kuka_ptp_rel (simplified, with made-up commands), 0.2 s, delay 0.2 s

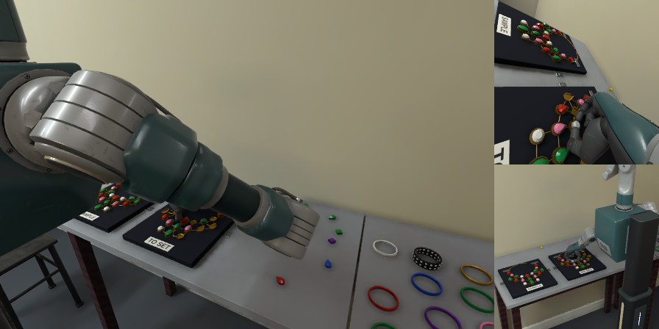R joints 43 30 -79 118 24 -67 41, 395 81 25, 1 0 -100, 71 71 1, 5, tips 18 32 106, 19 59 108, 7 44 66, -10 42 59, -21 41 53. Torso joints 721. Base. Camera -107 -435 491, 82 43 -39, 45 -89 -3

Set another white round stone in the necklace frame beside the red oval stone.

PTP_REL {A1 -0.04, A2 0.11, A3 0.00, A4 0.03, A5 -0.02, A6 0.07, A7 -0.02}
GRIP(7.5)
SET_thumb({thumb_x 0.0, thumb_y -2.0, thumb_z -0.3})
SET_index({index_x -0.1, index_y 3.6, index_z 0.3})
